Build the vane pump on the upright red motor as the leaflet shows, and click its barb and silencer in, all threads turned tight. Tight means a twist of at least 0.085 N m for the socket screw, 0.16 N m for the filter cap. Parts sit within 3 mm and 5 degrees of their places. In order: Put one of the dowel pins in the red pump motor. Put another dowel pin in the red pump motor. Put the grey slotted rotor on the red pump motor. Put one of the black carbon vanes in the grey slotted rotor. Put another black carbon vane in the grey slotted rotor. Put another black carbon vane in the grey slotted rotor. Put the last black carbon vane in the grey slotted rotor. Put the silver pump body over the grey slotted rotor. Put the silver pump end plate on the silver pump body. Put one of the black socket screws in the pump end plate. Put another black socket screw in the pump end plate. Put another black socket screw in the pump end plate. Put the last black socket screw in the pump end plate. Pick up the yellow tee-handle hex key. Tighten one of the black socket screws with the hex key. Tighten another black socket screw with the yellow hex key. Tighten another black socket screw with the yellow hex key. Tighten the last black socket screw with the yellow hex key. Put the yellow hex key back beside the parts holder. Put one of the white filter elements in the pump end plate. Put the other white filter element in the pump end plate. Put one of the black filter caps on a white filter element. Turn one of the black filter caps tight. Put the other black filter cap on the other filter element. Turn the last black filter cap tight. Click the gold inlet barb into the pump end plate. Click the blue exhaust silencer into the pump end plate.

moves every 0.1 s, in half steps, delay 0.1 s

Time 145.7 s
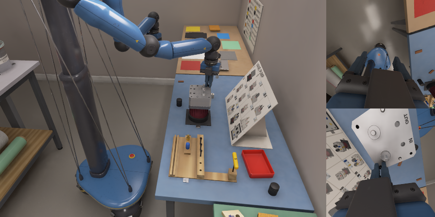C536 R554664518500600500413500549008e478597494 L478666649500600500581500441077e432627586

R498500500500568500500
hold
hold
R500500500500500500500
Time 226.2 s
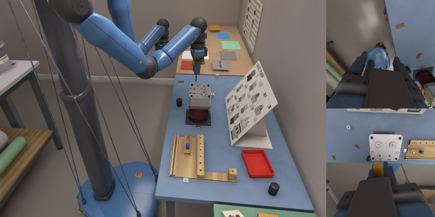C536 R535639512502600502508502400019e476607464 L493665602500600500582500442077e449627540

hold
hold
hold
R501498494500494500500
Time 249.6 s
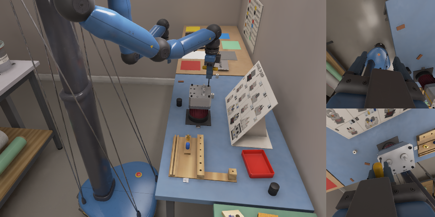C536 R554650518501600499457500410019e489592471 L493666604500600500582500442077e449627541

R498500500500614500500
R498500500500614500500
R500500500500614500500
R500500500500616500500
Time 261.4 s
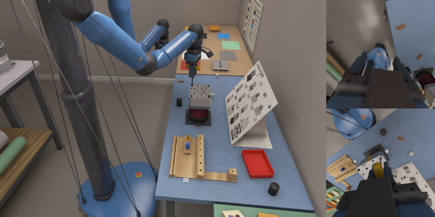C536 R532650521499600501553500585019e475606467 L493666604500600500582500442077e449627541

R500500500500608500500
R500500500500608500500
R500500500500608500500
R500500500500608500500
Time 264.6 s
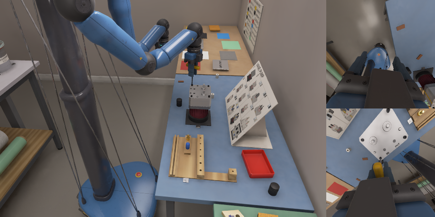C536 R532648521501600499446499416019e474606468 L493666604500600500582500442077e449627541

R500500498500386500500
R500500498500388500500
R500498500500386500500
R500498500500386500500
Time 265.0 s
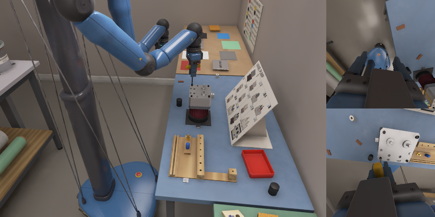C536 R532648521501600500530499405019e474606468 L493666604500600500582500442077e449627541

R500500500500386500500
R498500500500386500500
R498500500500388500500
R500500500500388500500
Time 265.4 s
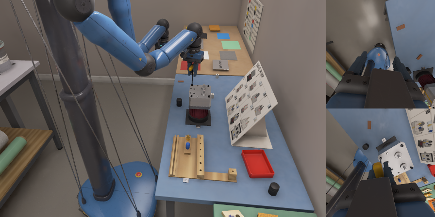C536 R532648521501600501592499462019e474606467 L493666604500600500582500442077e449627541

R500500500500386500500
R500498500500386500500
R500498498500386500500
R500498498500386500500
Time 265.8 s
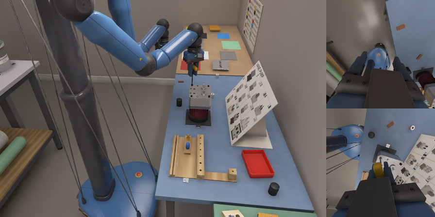C536 R532648521500600501588500547019e474606467 L493666604500600500582500442077e449627541

R500500500500388500500
R500500500500388500500
R500500500500394500500
R500506500502434500500
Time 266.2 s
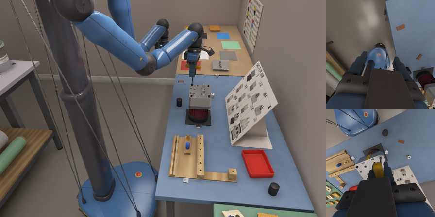C536 R532648521499600501522500598019e475606468 L493666604500600500582500442077e449627541

R500508500502478500500
R500506498
R498502500
hold
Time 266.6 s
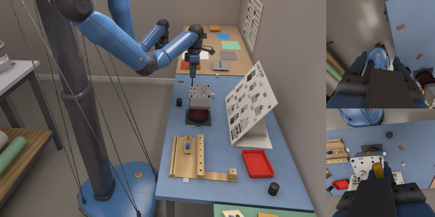C536 R532650521499600501503499600019e475606467 L493666604500600500582500442077e449627541

hold
R500500500500548500500
R498500500500598500500
R498500500500612500500
R498500500500614500500
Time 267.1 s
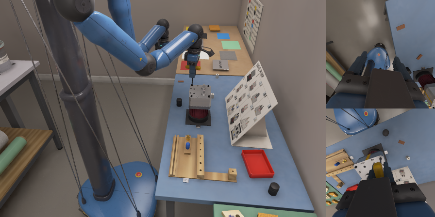C536 R532650521499600501539499592019e474606467 L493666604500600500582500442077e449627541

R500500500500614502500
R500500500500614502500
R498500500500614500500
R498500500500614500500
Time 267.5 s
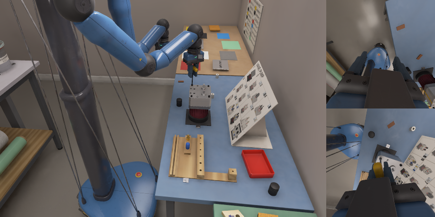C536 R532650521500600501596499529019e474606467 L493666604500600500582500442077e449627541

R498500500500614502500
R498500500500614502500
R498500500500614500500
R498500500500614500500
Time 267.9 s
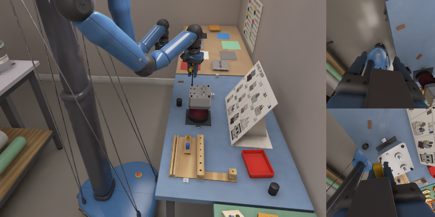C536 R532650521501600501583499445019e474607467 L493666604500600500582500442077e449627541

R500500500500614502500
R500500500500614502500
R498500500500614500500
R498500500500614500500
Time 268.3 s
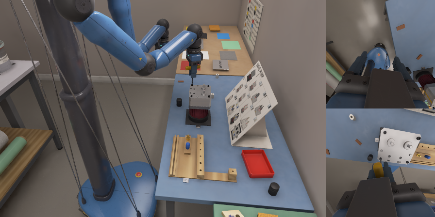C536 R532650521501600499510499401019e474606468 L493666604500600500582500442077e449627541

R498500500502614500500
R498500500502616500500
R498500500500614502500
R498500500500614502500
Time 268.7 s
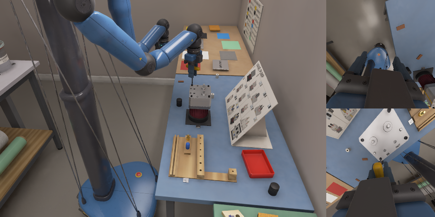C536 R532650521501600499430500429019e474606468 L493666604500600500582500442077e449627541

R498500500500614500500
R498500500500614500500
R498500500500614500500
R498500500502606500500
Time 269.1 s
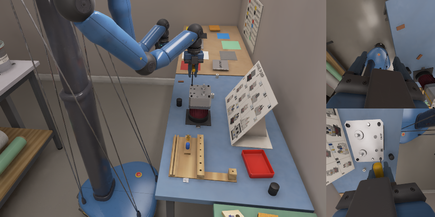C536 R532650521500600499400500509019e475606468 L493666604500600500582500442077e449627541

R498494500502562502500
R498490500500508502500
R498490500500450500500
R500494500500406500500
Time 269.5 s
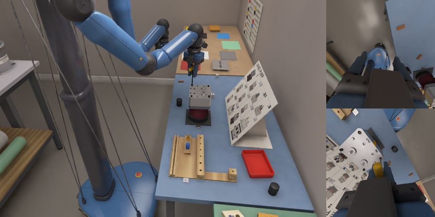C536 R532649521499600500415499552019e475606468 L494666604500600500582500442077e449627541

R500498500500390500500
R500500500500388500500
R500500500500386500500
R500500500500386500500
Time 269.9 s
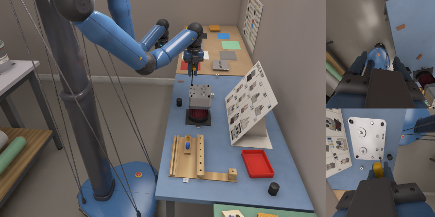C536 R532649521500600499403499477019e475605468 L493666604500600500582500442077e449627541

R500498500500388500500
R500498500500388500500
R500500500500386500500
R500500500500386500500
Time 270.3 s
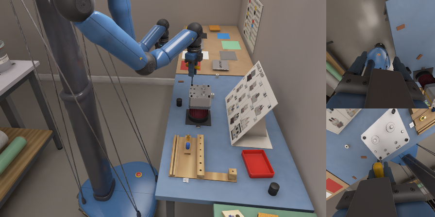C536 R532648521501600499455499411019e474606468 L493666604500600500582500442077e449627541

R500498498500386500500
R500498498500386500500
R500500500500388500500
R500500500500388500500
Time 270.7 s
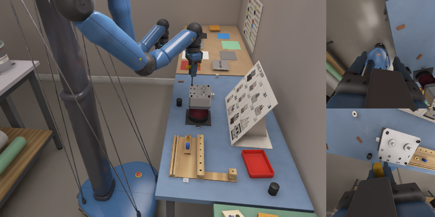C536 R532648521501600500540499408019e474606468 L493666604500600500582500442077e449627541

R500500500500386500500
R500500500500386500500
R498500500500386500500
R498498500500386500500
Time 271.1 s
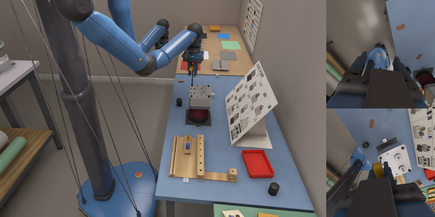C536 R532649521501600501596499472019e474606467 L493666604500600500582500442077e449627541

R500498500500386500500
R500498500500386500500
R500500498500388500500
R500500498500386500500
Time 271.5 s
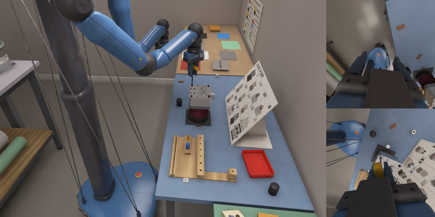C536 R532649521500600501583500556019e474606467 L493666604500600500582500442077e449627541

R500500500500386500500
R500500500500396500500
R500504500500436500500
R500508500502478500500
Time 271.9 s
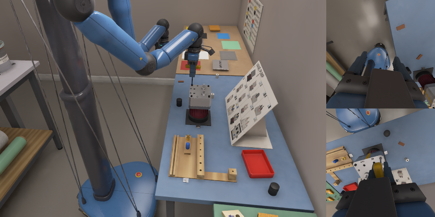C536 R532649521499600500513500599019e475606468 L493666604500600500582500442077e449627541

R500506500
R498502500500500500500
hold
hold
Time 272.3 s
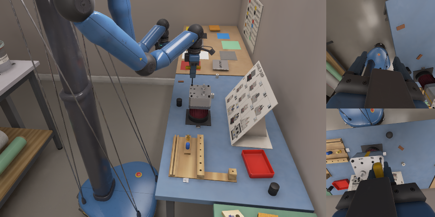C536 R532650521499600501503499600019e475606467 L493666604500600500582500442077e449627541

R498500500500548500500
R498500500500598500500
R498500500500614502500
R498500500500614502500
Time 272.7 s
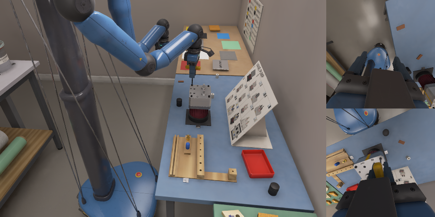C536 R532650521500600501539499592019e474606467 L493666604500600500582500442077e449627541

R498500500500614500500
R498500500500614500500
R498500500500614502500
R498500500500614502500
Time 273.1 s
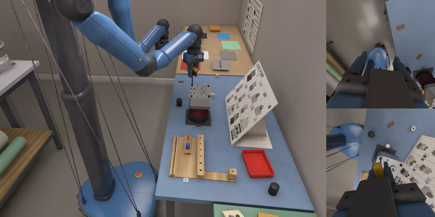C536 R532650521501600501596499529019e474607467 L493666604500600500582500442077e449627541

R498500500500614500500
R498500500500614500500
R498500500500614502500
R498500500500614502500
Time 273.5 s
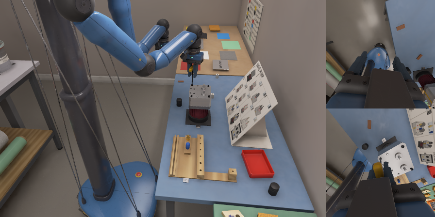C536 R532650521502600500583499445019e474607467 L493666604500600500582500442077e449627541

R498500498500614500500
R498500498500614500500
R498500498500616502500
R498500500500616502500
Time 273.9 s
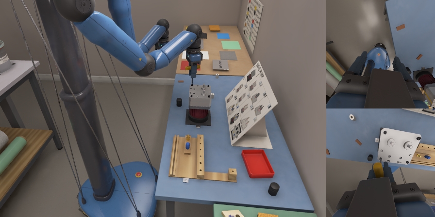C536 R532650521502600499511499401019e474606468 L494666604500600500582500442077e449627541

R498500500500614502500
R498500500500614500500
R498500500500614500500
R498500500500614502500
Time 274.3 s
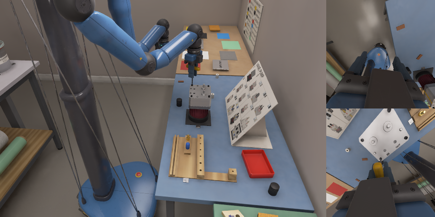C536 R532650521501600499430500429019e474606468 L494666604500600500582500442077e449627541

R498500500502614502500
R498500500500614500500
R498500500500614500500
R498500500500606500500
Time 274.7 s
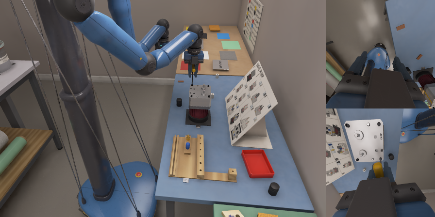C536 R532650521500600499400500509019e475606468 L493666604500600500582500442077e449627541

R498494500500562502500
R498490500500508502500
R498490500500450500500
R498494500502406500500
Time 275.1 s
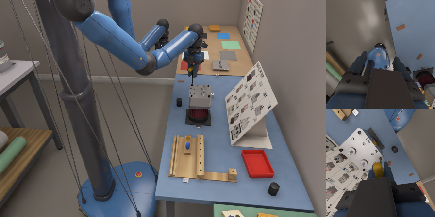C536 R532649521499600499415499553019e475605468 L494666604500600500582500442077e449627541

R500498500500390500500
R500500500500388500500
R500500500500386500500
R502498500500386500500
